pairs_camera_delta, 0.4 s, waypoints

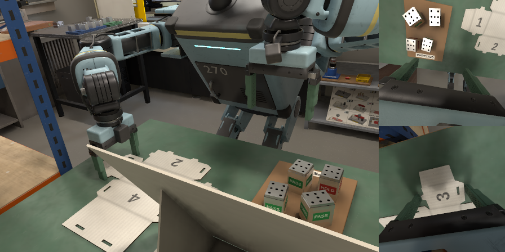R -181 95 785, 9 88 47, 55 -43 71, 108. L 180 -38 607, 9 88 47, -79 -22 57, 110. Base. Camera 445, -9 -88 -47

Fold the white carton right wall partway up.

R: position x=+0 y=-1 z=+0 rotation rx=+0.2 ry=-0.9 rz=-0.3 grip=-12 | L: position x=-6 y=+0 z=+0 | base forward=+0 left=+0 turn_left=+0.0
